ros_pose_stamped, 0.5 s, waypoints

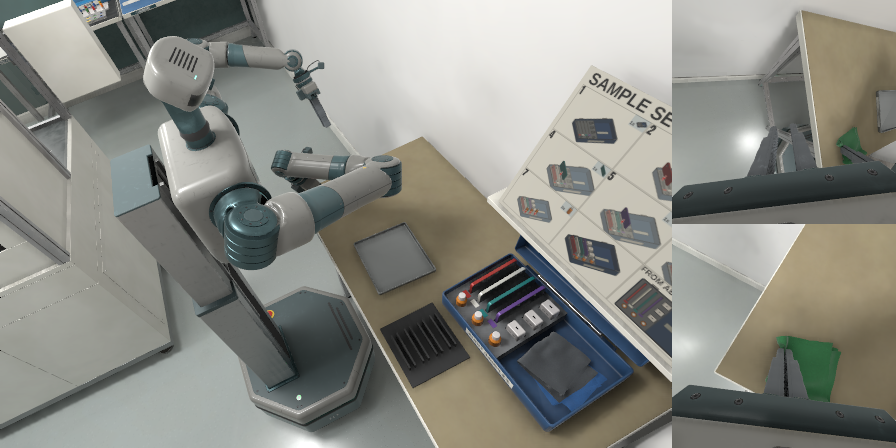R 317 205 18, 36 10 -93, 34 -94 3, 3. L 461 470 117, 14 -42 -89, 0 -90 43, 23. Base. Camera 135 -803 1078, 12 63 -77, 90 -40 -18
right_pose: {position: {x: 0.3172, y: 0.2047, z: 0.0175}, orientation: {x: -0.966, y: -0.174, z: -0.189, w: 0.018}}
right_gripper: {position: 0.0026}
left_pose: {position: {x: 0.4605, y: 0.4702, z: 0.1168}, orientation: {x: 0.973, y: 0.017, z: 0.069, w: 0.219}}
left_gripper: {position: 0.0232}
base: {forward: 0.0000, left: 0.0000, turn_left: 0.000}

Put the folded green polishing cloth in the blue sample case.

right_pose: {position: {x: 0.3184, y: 0.2008, z: 0.0227}, orientation: {x: -0.966, y: -0.174, z: -0.189, w: 0.016}}
right_gripper: {position: 0.0023}
left_pose: {position: {x: 0.4605, y: 0.4704, z: 0.1167}, orientation: {x: 0.973, y: 0.017, z: 0.069, w: 0.219}}
